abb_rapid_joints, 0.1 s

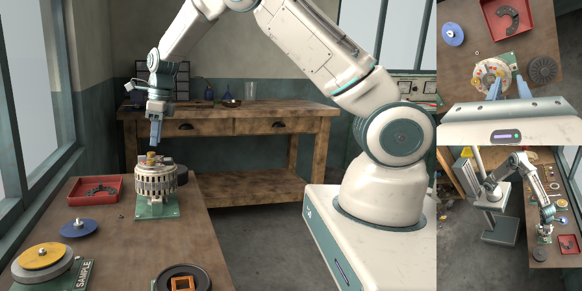R joints 12 42 -32 87 32 54 125, 566 -313 182, 13 0 -99, 1 -100 0, 33. Torso joints 524. Base. Camera 367 554 412, 2 -96 -27, -100 -2 2
MoveAbsJ [12.1,41.5,-32.3,87.3,31.8,54.2,124.6], vmax, fine, tool0;
g_MoveTo 32.7;
Set_torso [524.3];
Set_base [0.0,0.0,0.0];

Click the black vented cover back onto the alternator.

MoveAbsJ [23.4,37.9,-25.3,93.3,42.6,44.7,108.9], vmax, fine, tool0;
